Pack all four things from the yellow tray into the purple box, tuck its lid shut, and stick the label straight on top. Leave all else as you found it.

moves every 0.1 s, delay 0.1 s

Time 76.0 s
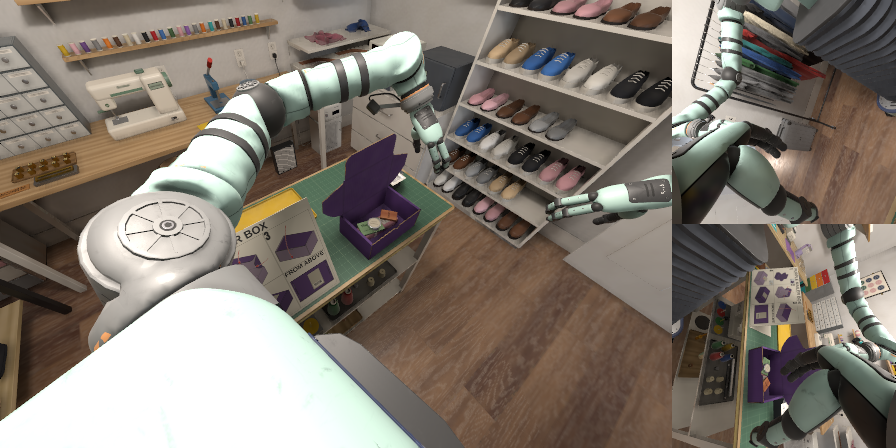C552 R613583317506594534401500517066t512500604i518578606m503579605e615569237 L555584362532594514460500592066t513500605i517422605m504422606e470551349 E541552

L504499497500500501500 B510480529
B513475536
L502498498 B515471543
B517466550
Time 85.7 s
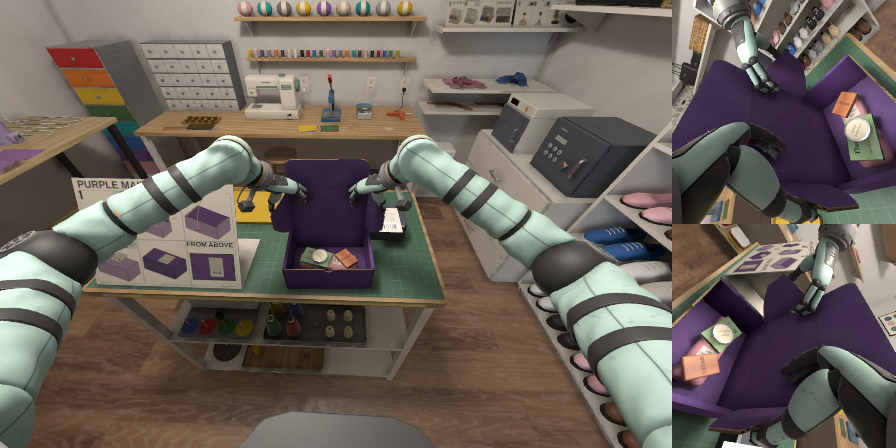C544 R522599367511597521410501543065t513500604i518578606m503578605e589572298 L472599366489597522411500455066t513500604i517422605m503421605e404567297 E503541

R481498490497488502500 L520498490498512499500m501500500
R482498491498483501500m501499500 L519498491498517500500
R485498492498483501500 L516499493498517500500m501501501
R491498495499490501500 L510499496499510499500
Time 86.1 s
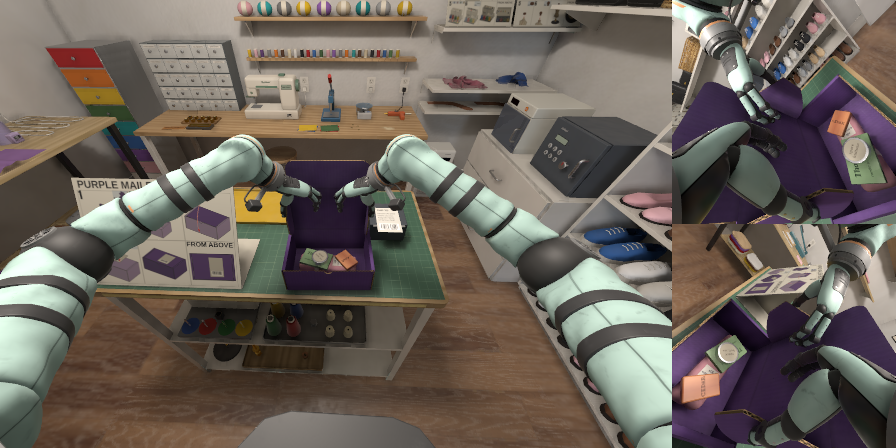C544 R514599363505598519403500526067t514499604i518578606m503579605e584572299 L481599363494598519404500472068t514501605i517422605m503420605e408567299 E503541

R497498498500497500500t500503501 L504498497t500497500
L501498498500501500500
Lt500496500
Rt499503500
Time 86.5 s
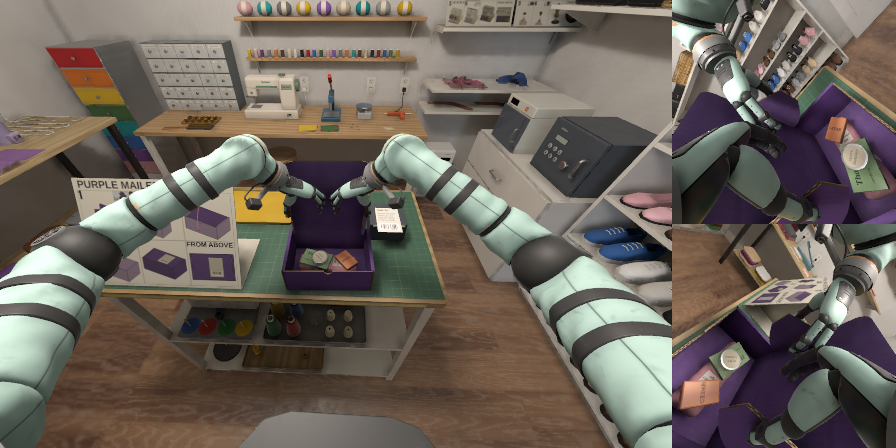C544 R513599363504598519402500520067t514499605i518578606m503579605e582572300 L482599362496598519402500478067t514501604i517422605m503421606e410568300 E503541

Rt499503500 Lt499497501
R500499499501500500500t499500500i500499500m500498500 Li500503500m500502499
R500500497507500499500t500499500i500496500m500495500 Lt499499500i500506500m500505499
R500502495514500497500t500499500 L500499498499499500500t500501500m500505500
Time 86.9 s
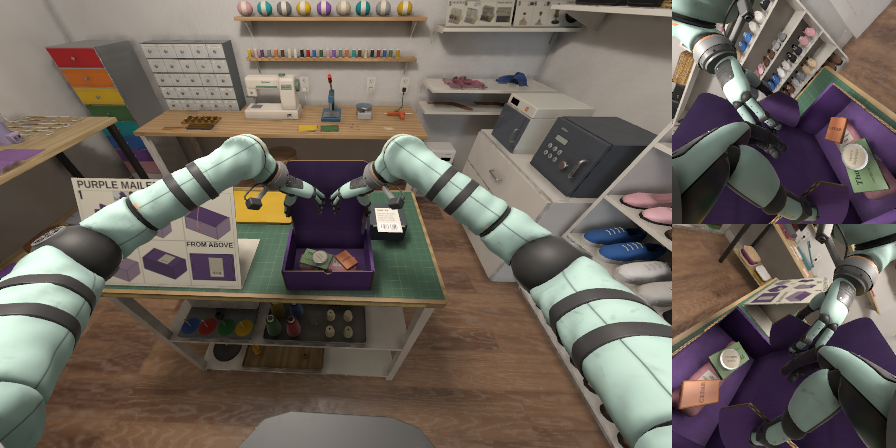C544 R513599363504598521402500520066t513499604i518578606m503578605e582572300 L482599362496598519403500478065t513500605i517423605m503422605e410568300 E503541

R500503495517500496500i500496500m500495500 Li500506500m500505500
R500503495518500496500i500496500m500495500 L501499498t500501500i500506500m500505500
R500504495518501496500i500496500m500495500 Li500506500m500505500
R500504495518501496500i500496500m500495500 L501500499i500506500m500505500
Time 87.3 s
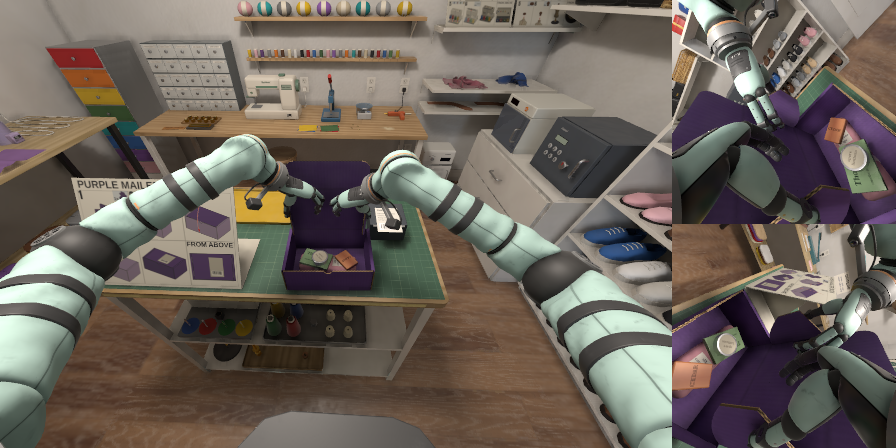C544 R513601362510589545402500521062t513497604i518573606m503572605e587577297 L482599362496598518403500477061t513503604i517431605m503428605e410568300 E503541

R500504496518500497500i500496500m500495500 L500500499t500499500i500505500m500505500
R500504496518500497500i500495500m500495500 L500500498499500500500i500505500m500505500
R500504495518500496500i500495500m500495500 Li500505500m500505500
R499504495518500496500i500495500m500495500 L501499498500499500500i500504500m500505500
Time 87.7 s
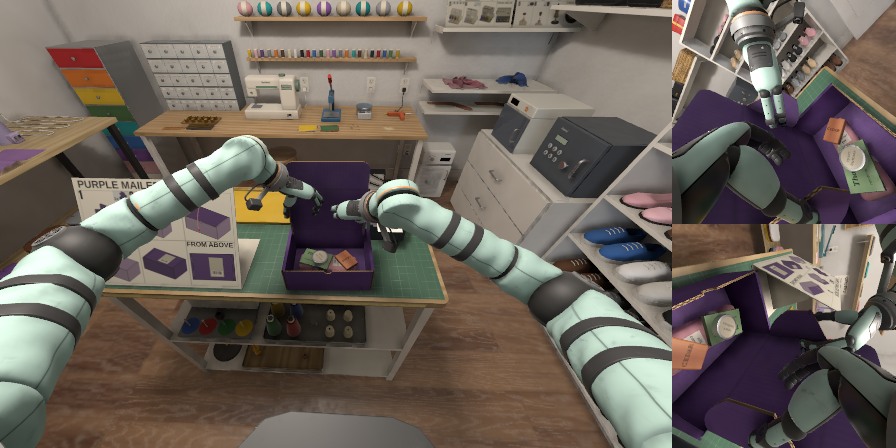C544 R513602361514573567402500521057t512497604i518568606m503566605e590584293 L482600362496598517403500477056t512504604i517437605m503434605e410568301 E503541

R499504496518500496500i500495500m500495500 Li500504500m500505500
R500504496517500496500i500494500m500495500 L500500499i500504500m500505500
R501503497513500497500i500494500m500495500 L499500498499500500500i500504500m500505500
R502502498509500498500i500494500m500495500 L499499498i500504500m500505500
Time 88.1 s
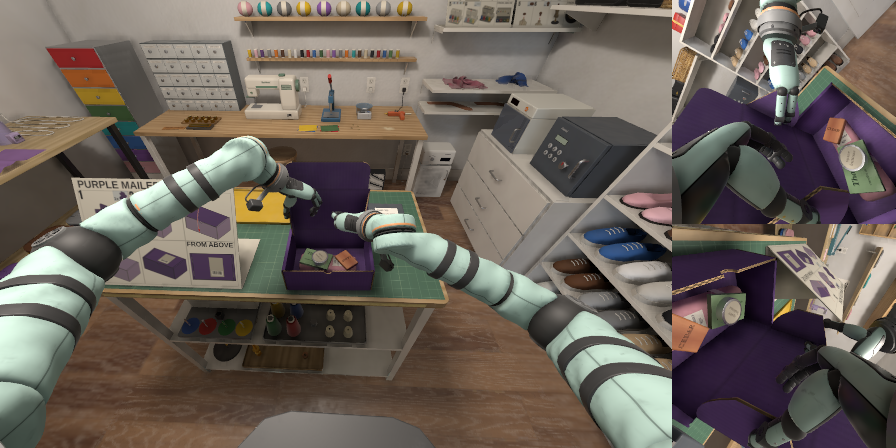C544 R513604360518552583402500521050t513498604i518561606m503560605e591592287 L482600362496598517403500476050t512504604i517442605m503440605e410568300 E503541

R503501498i500494500m500495500 L498498499500501500500i500504500m500505500
R504499498i500494500m500495500 L497498498i500504500m500505500
R504499498501499500500i500494500m500495500 L497499498i500504500m500505500
R504499498i500494500m500495500 L498499498500501500500i500504500m500505500
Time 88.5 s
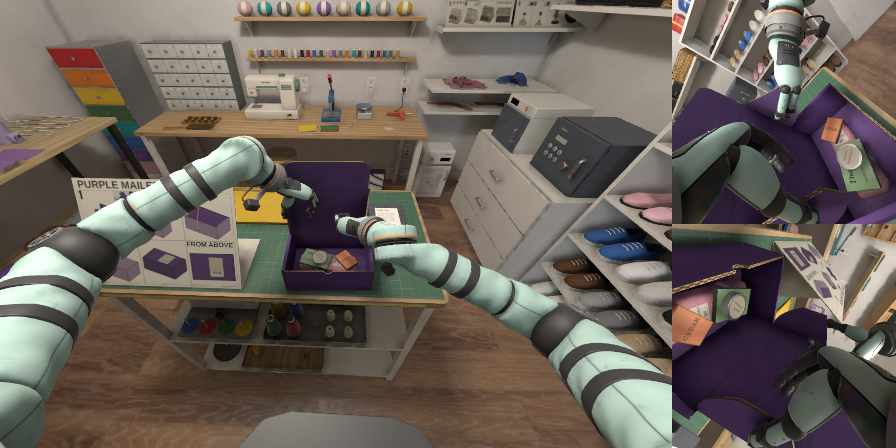C544 R514604360518547586402500520044t513498604i518554606m503554605e592595285 L481600361496599517403500477044t512503604i517446605m503446605e409568300 E503541

R504499498i500494500m500494500 L498499498i500504500m500505500
R504498499500499500500i500494500m500494500 L497499498500501500500i500504500m500505500
R503498499i500493500m500494500 L497498498i500505500m500505500
R503499498i500493499m500494499 L497498498500501500500i500505500m500505500
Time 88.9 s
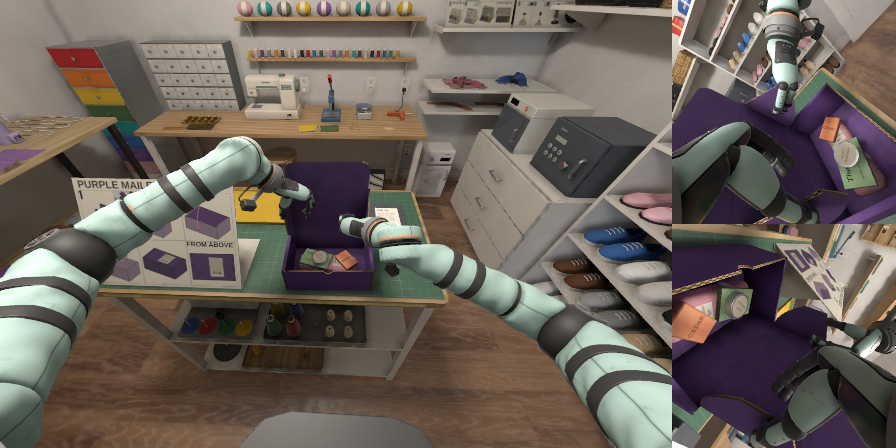C544 R515604360517547587402500519037t513498604i518547606m503547606e594594284 L480600361496599516402500478039t512503604i517451605m503452605e409568300 E503541

R504499498500499500500t500504500i500497498m500499499 L497499498i500505500m500505500
R504498498t500514501i499493496m500498498 L497499498500501500500i500505500m500504500
R503498498500499500500t501526499i499489493m500495496 L497498498t501491501i500503498m500501499
R503498498t502533496i499484491m501492495 L497498498t501480501i500509495m500503497
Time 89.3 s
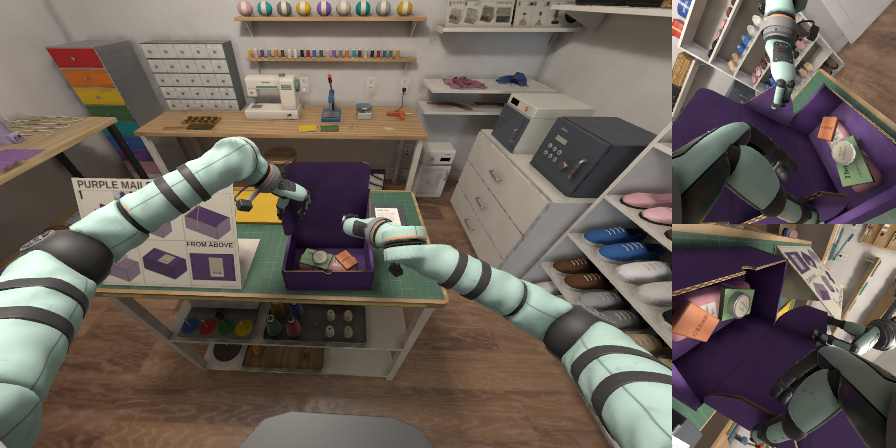C544 R517604360516547587402500518025t513504605i517540603m503544604e596594284 L478600361496599516402500480033t512503604i517456606m503457605e408568299 E503541

R504498498500499500500t501527496i499488493 L497499498500501500500t502468498i499514491m501506495
R503499498t502525491i498488494m501488497 L497499498t502468496i499514492m501507496
R502499498i498488494m500491499 Lt502472493i499511495m501509497
Rt502522491i498487493 L500498498t502477491i498512495m500510498
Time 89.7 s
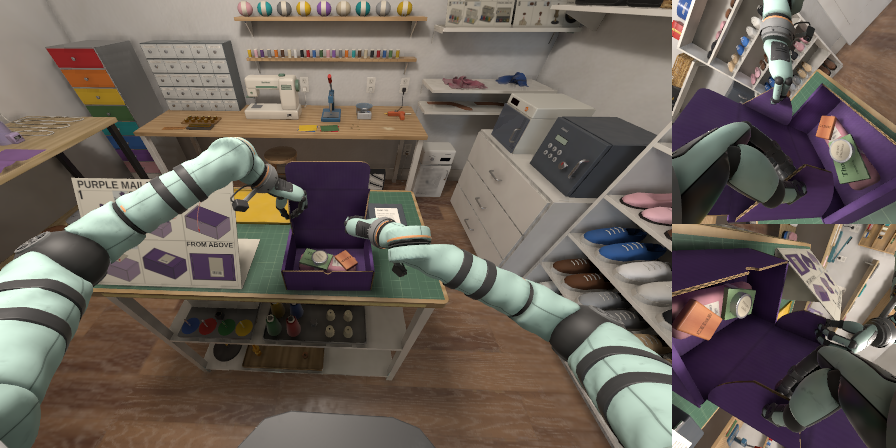C544 R518604359515547587401500517000t513522604i517532600m504533600e598593283 L477600361497599516402500481001t514479604i517468599m504463601e407568298 E503541

Rt502524491i498487492 Li498513493
Rt502526490 Lt502477490i498515491
Rt503527489 Lt502474490i498513491
Rt503528489 Li498512492
L501499499501501500500
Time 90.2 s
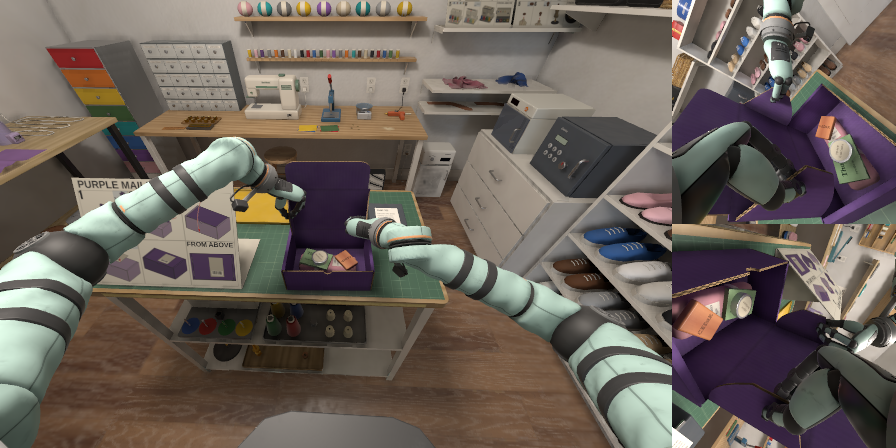C544 R518604359515547587401500517000t513521604i516530600m504531601e598593283 L477600360497599516402500481000t513479604i516470600m504469601e406568298 E503541

R498501498503500500500 L501501496504502500500
R496503495506500500500 L501503493507503500500
R497505492509500500500 L501505490509503500500
R499507490511499500500 L500506489511502499500
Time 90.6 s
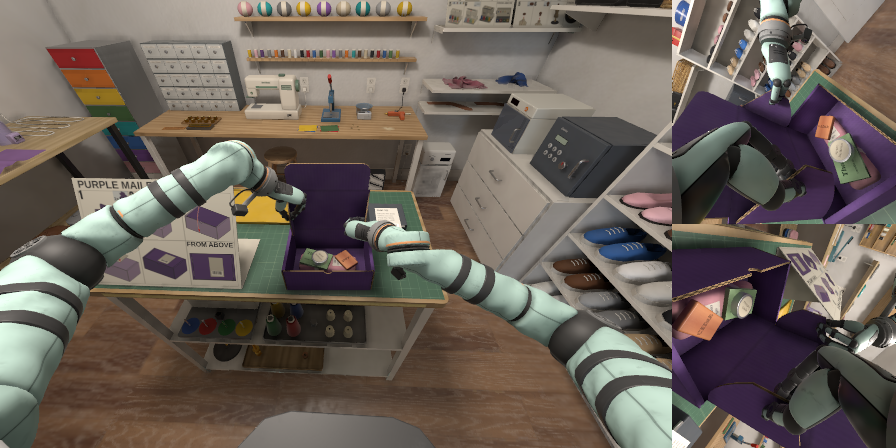C544 R518605359515543589401499517000t513521604i516530600m504531601e597596282 L477601359497598522401500483000t513480604i516470600m504469601e405570297 E503541

R501508490512498500500 L499507488512502499500
R501509490512498500500 L499508488512502500500
R501510491512498500500i498487491 L499509489511502500500
R501510492512497499500 L499509489511502500500
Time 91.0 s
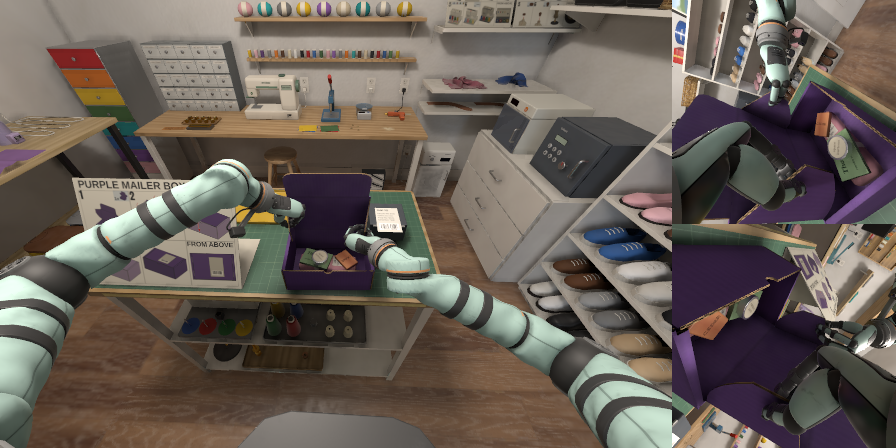C544 R518608355513527595401497515000t513521604i516530601m504531601e597604274 L477604355498592538401503487000t513480604i516470600m504469601e399575292 E503541

R503510492512496498500 L498509490512504501500t503473490i498513491
R504510493511495498500 L497510491512505502500
R504510493511495498500 L497510491511505502500
R503510494511495498500 L497510491510505502500
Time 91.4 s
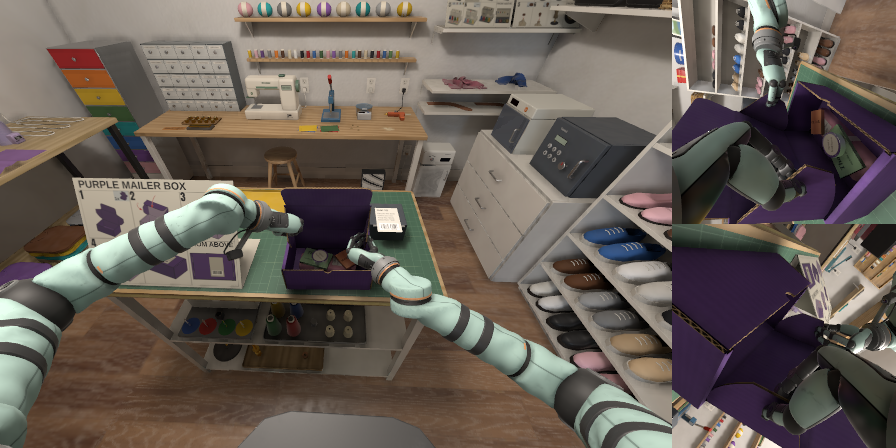C544 R519612352508510599400497509000t513521604i516530601m504531601e598610265 L476608352499584554400503492000t513480604i516470600m504469601e395580285 E503541

R502506496507496499500m501496497 L498506494507504501500
R501502498503498499500
hold
hold
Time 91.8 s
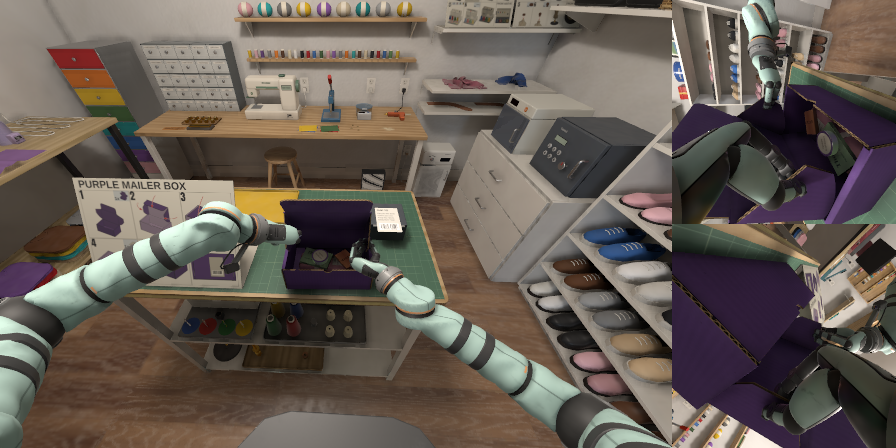C544 R520615351503500600400498503000t513521604i516530601m504531601e597614259 L475611349500578562400502498000t513480604i516470600m504469601e393583281 E503541

Rt503527490i498486490 Lt501485496i499508495m500502499
L500499500t500499500i500501500m500501500
L500499501t500501500i500499500m500499500
R500499499 Lt500501500i500499501m500498500
Lt500501499i500498501m500497500
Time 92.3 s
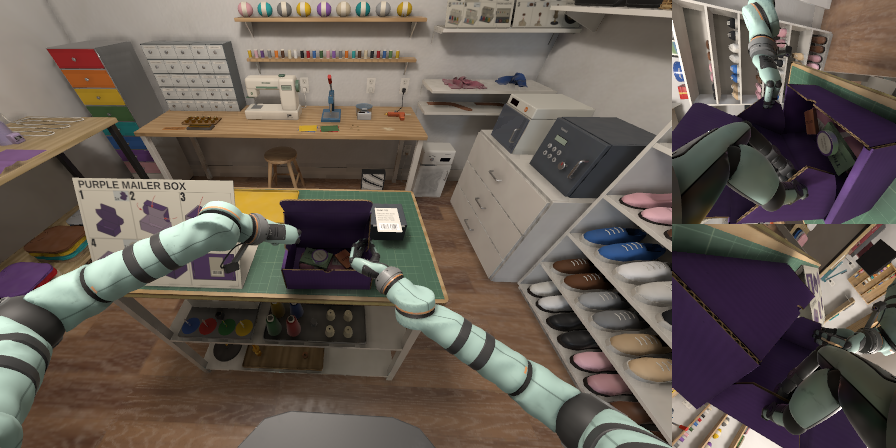C544 R520615351503500600400498503000t513521604i516530600m504531601e597614259 L475611350500578562400502498001t513483604i516470601m504469601e393583281 E503541

Lt500501499i500497501m500496500
Lt500505499i501486503m500489501
Lt499509500i501477504m500476503
Lt499514500i501468504m500474504
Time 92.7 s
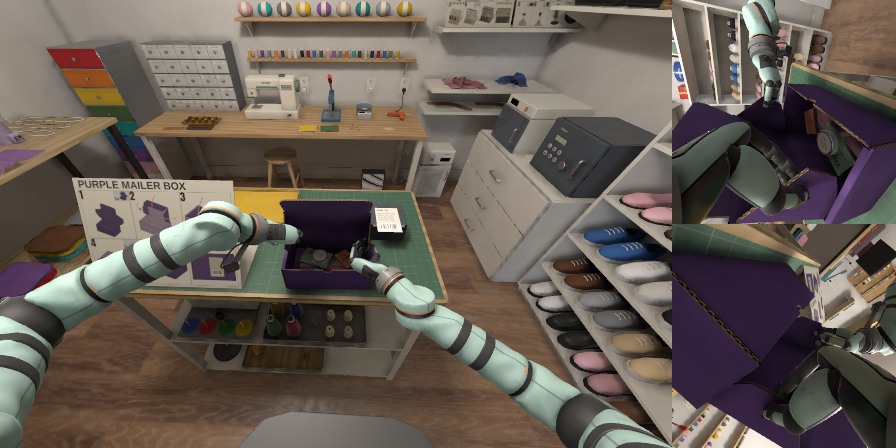C544 R520615350503500600400498503000t513521604i516530600m504531601e597614258 L475611350501578562400502498012t514486604i517462603m504461602e393583281 E503541

Lt499517500i501472502m500475503
Lt500514500i500477500m499479501
Lt500506500m499484500
Ri497485489 Lt500499501
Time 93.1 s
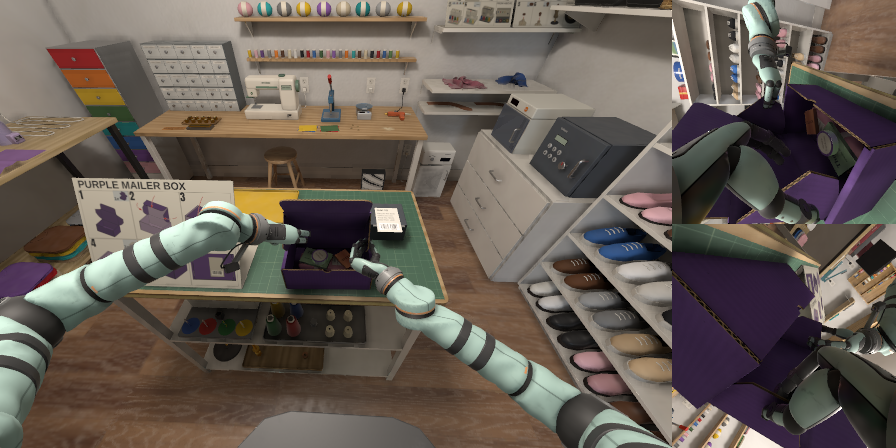C544 R520615350503500600400498503000t513521604i516530600m504531601e597614258 L475611350501578562400502498061t513504604i518429606m504431605e393583281 E503541

Lt500496501i500497500
L500497497t500495500
L499493495t500495500
L498483489
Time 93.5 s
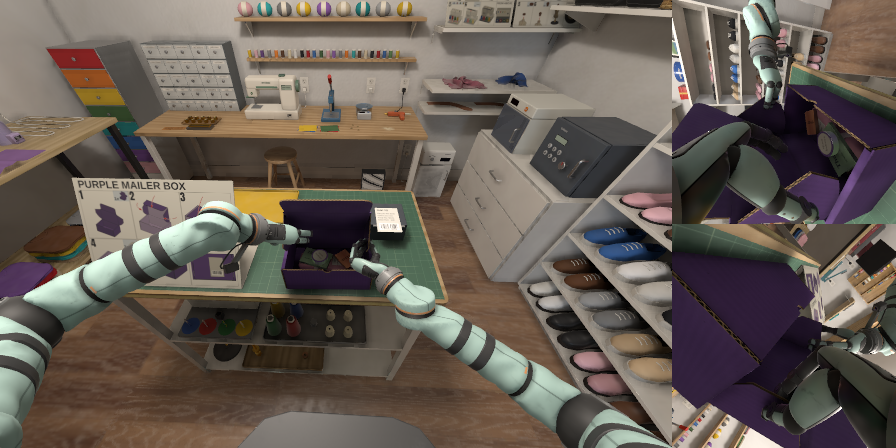C544 R520615350503500600400498503000t513520604i516530600m504531601e597614258 L475610349501578562400502498062t513500605i517425605m503425605e393583281 E503541

L497468479
L498456474500499499500
L501450476500498498500
L505449480500498496500
